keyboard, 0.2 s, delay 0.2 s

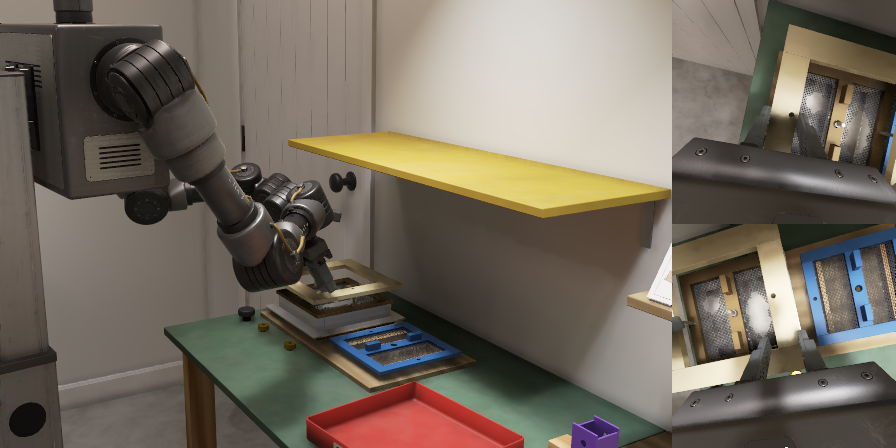R -23 561 1721, 39 90 22, 50 0 -87, 38. L -63 578 1917, 38 90 23, 51 1 -86, 36. Base. Camera 1456, 0 24 97, 100 0 0

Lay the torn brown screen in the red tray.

R> a3 w9 x4 L> a23 f1 w35 x36
